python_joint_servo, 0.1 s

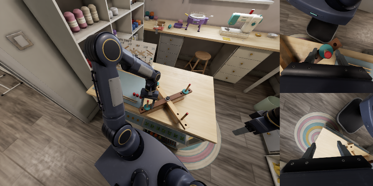R joints -3 8 2 99 -21 75 -40, 406 -261 232, 0 0 -100, -77 64 0, 70. L joints -2 22 -2 116 -10 65 33, 312 195 95, -38 -15 -91, -39 92 1, 60. Torso joints 469. Base. Head 37 54. Camera 31 44 674, 47 36 -81, 61 -80 0
right.servo_j([-0.046, 0.139, 0.031, 1.733, -0.369, 1.313, -0.696])
right.gripper.move(0.070)
left.servo_j([-0.027, 0.377, -0.027, 2.023, -0.177, 1.143, 0.577])
left.gripper.move(0.060)
torso.move(0.469)
base.move(0.000, 0.000, 0.000)
head.move(0.651, 0.936)

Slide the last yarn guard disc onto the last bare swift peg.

left.servo_j([-0.037, 0.295, -0.017, 1.987, -0.157, 1.260, 0.562])
